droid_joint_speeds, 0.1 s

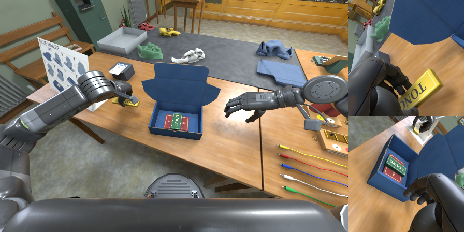R joints 76 86 -74 125 113 -53 -43, 350 -258 163, 11 7 -99, 30 95 10, 68, tips 15 5 125, 21 88 126, 4 88 125, -13 89 122, -27 90 109. L joints 57 53 -54 126 38 -89 40, 464 230 136, 11 24 -96, -97 24 -5, 29, tips 15 -22 124, 21 -65 125, 4 -65 125, -13 -60 121, -27 -62 109. Torso joints 289. Base. Head 0 53. Camera 85 0 549, 57 0 -82, 0 -100 0

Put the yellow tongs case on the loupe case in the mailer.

[0.00, 0.00, 0.00, 0.00, 0.00, 0.00, 0.00, 0.29, 0.000, 0.000, 0.000, 0.000, 0.000, 0.000, 0.000, 0.000, 0.000, 0.000, 0.000, 0.000, 0.000, 0.000, 0.000, 0.08, -0.55, -0.22, 0.26, -0.26, -0.64, 0.40, 0.85, 0.000, 0.000, 0.000, 0.000, 0.000, 0.000, 0.000, 0.000, 0.000, 0.000, 0.000, 0.000, 0.000, 0.000, 0.000, 0.000, 0.000, 0.000, 0.00, 0.00, 0.00]
